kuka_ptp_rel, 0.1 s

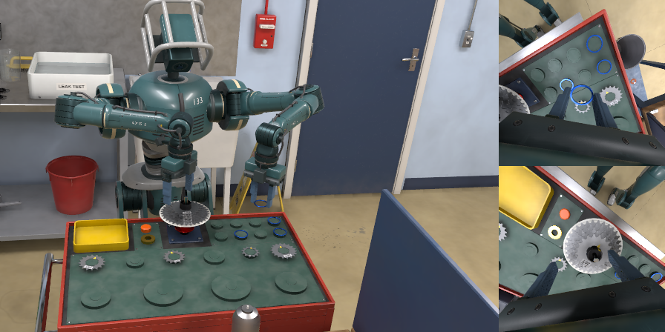R joints 113 28 -101 97 110 -88 28, 449 -90 1109, 0 0 -100, -63 78 0, 93. L joints 113 31 -109 88 110 -84 4, 505 148 1086, 1 -1 -100, 75 66 0, 41. Torso joints 438. Base. Camera 1816 -495 1898, -82 37 -43, 37 92 9

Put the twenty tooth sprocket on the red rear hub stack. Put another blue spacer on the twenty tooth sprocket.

R: PTP_REL {A1 0.59, A2 2.46, A3 -0.33, A4 -0.88, A5 -0.06, A6 -1.15, A7 -1.09}
R: GRIP(82.4)
L: PTP_REL {A1 0.97, A2 -2.28, A3 0.91, A4 -0.34, A5 1.30, A6 -0.70, A7 2.02}
L: GRIP(32.5)
